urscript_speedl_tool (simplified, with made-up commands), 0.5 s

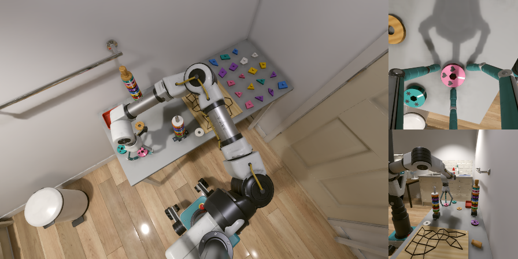R -276 947 236, 0 100 0, 35 0 -94, 66, tips 0 -39 199, 34 20 199, -34 20 199. Camera 1721, 0 93 36, 100 0 0

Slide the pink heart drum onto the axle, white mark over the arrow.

speedl(in_tool([-0.002, -0.001, 0.001, 0.00, 0.00, 0.00]), a=5)
rq_move(173)
set_thumb([0.000, 0.007, 0.002])
set_index([-0.008, -0.006, 0.000])
set_middle([0.008, -0.006, 0.000])
